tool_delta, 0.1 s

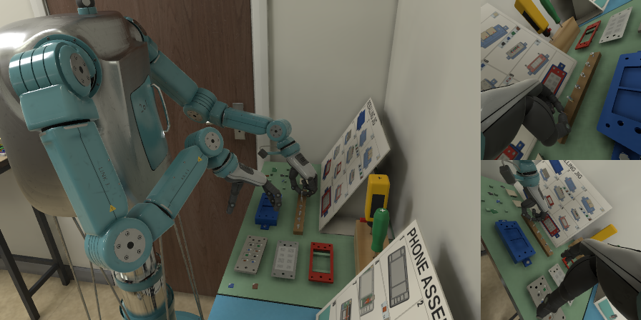R 2 506 740, 0 100 0, 99 0 12, 96, tips 15 -12 123, 21 106 124, 4 106 125. L 166 605 936, 0 100 0, -73 0 68, 0, tips 17 -36 106, 19 -54 108, 6 -44 74. Base. Camera 624, -3 45 89, 100 6 0

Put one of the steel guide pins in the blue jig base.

Rt500500500 L500500500t501496498i501504498m500500497
